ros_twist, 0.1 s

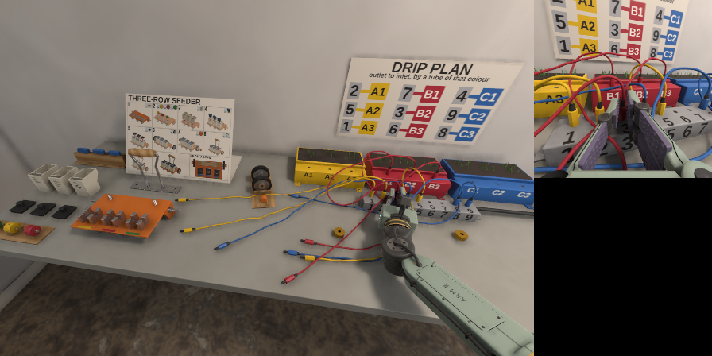R 836 -300 63, 97 -25 -5, -25 -97 5, 11. Base. Head 9 38. Camera 239 14 550, 78 12 -62, 16 -99 0

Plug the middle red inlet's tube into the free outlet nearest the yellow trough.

twist: {linear: {x: -0.010, y: -0.002, z: 0.051}, angular: {x: -0.03, y: -0.15, z: 0.00}}
gripper: {position: 0.000}
cmd_vel: {linear: {x: 0.000, y: 0.000}, angular: {z: 0.00}}
head: {pan: 0.00, tilt: 0.00}
